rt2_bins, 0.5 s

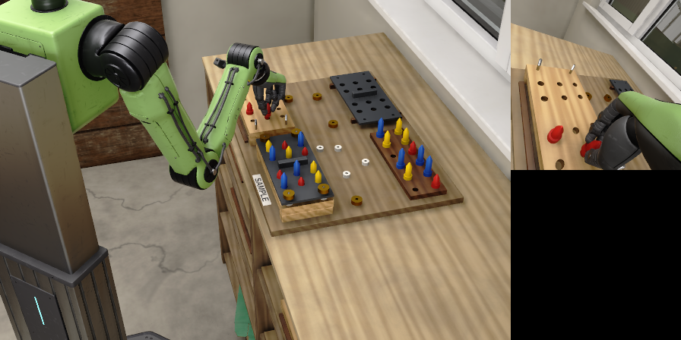R 532 -183 93, 0 0 -100, 100 -10 0, 8, tips 15 33 125, 24 56 126, 7 57 126, -10 40 61. Base. Camera -805 -963 1060, 68 42 -60, 50 -86 -4

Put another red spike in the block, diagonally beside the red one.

0 129 127 120 128 128 127 255 129 128 128 128 128 128 128 127 127 128 129 127 128 128 128
